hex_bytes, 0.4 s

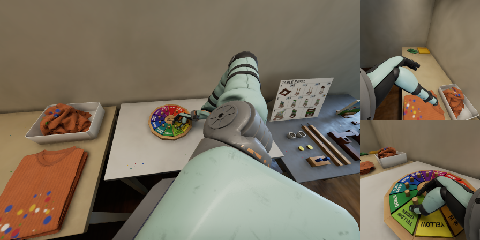R -3 591 426, -58 65 -48, -63 1 78, 19, tips 13 17 104, 13 59 106, 6 37 57. L -504 74 -9, -17 61 77, 96 -5 26, 81, tips 13 10 103, 18 -89 104, 3 -89 105. Base. Head -54 50. Camera 633, 3 78 62, 100 -4 0

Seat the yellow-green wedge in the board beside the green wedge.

906886581800800800C2180080C8078008008008007FF83D800800800800800800000800800800800800800800800800800800800800800
